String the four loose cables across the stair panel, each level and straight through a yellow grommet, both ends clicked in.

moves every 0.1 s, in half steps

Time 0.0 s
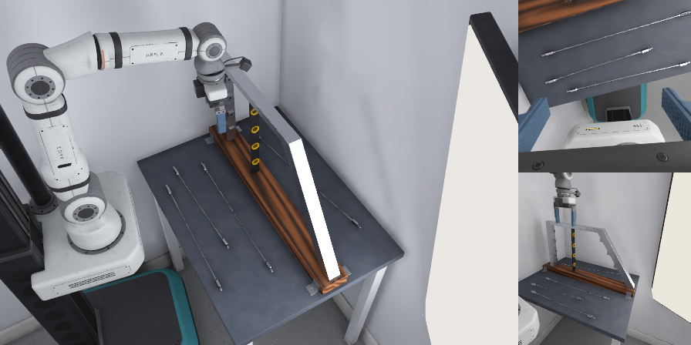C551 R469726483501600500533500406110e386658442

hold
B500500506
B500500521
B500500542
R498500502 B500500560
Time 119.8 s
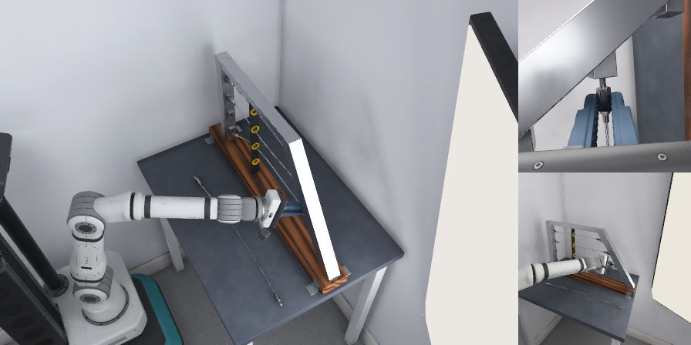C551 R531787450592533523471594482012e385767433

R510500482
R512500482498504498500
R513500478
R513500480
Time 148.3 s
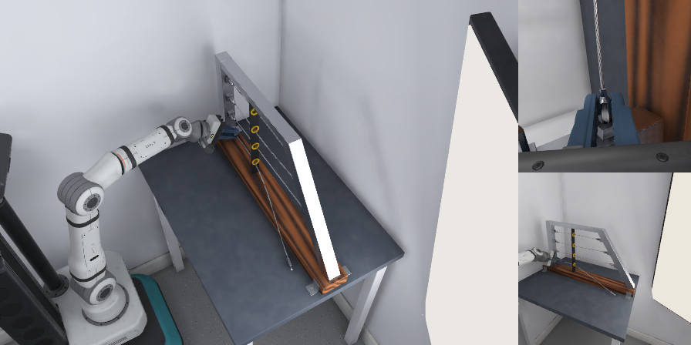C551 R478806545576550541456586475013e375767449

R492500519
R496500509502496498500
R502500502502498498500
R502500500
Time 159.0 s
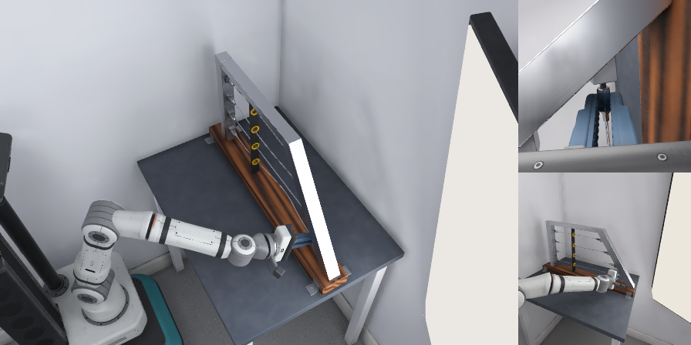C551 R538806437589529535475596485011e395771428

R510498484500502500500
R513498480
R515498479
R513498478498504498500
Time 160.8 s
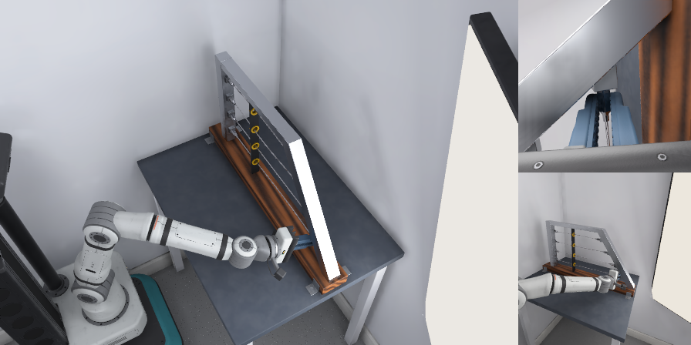C551 R538805436589528535475596485012e396771427

hold
hold
R497500497
R483496492
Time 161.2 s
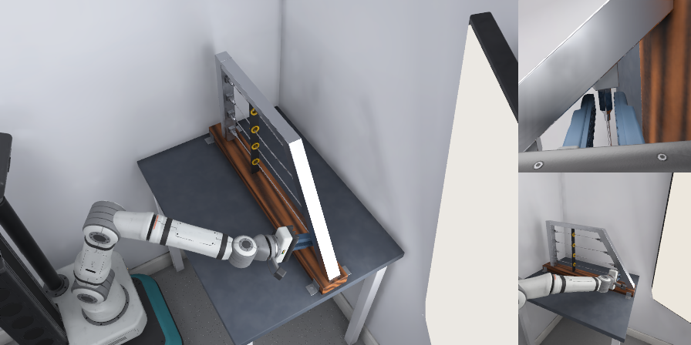C551 R538805436589528535475596485018e396771427

R465488484
R444480474
R432478465500500500540
R427478449500500500540
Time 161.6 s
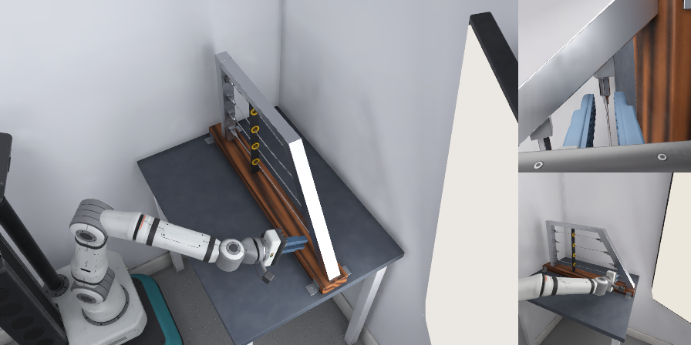C551 R528802431590528535476596485018e386768427

R428480437500500500540
R434484428500500502540
R440486430500498502537
R455490443
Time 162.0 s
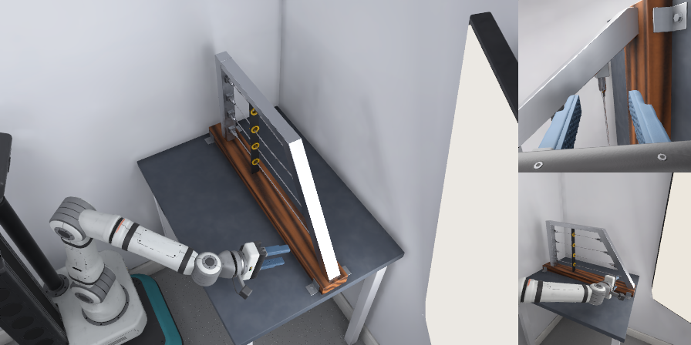C551 R514799418589529535475596485051e376766427

R470494461500500500500
R486498481
hold
hold
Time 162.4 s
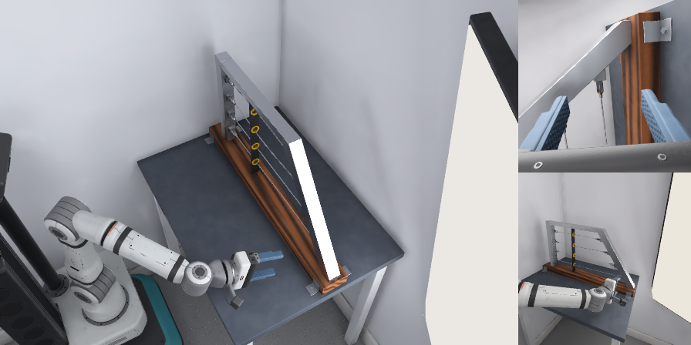C551 R510798413589528535475596485070e373765427

hold
hold
hold
hold
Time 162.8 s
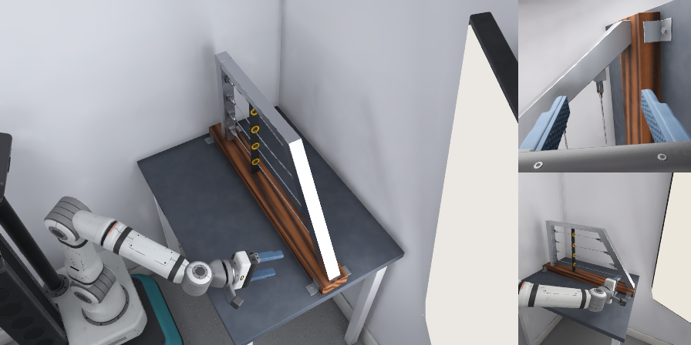C551 R510798413589529535475596485070e373765427

hold
hold
hold
hold
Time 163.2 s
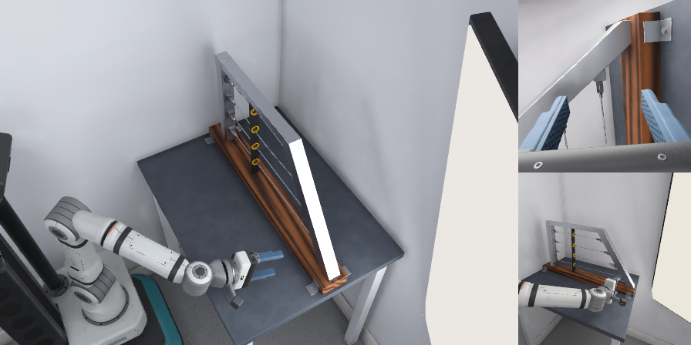C551 R510798413589529535475596485070e373765427

done
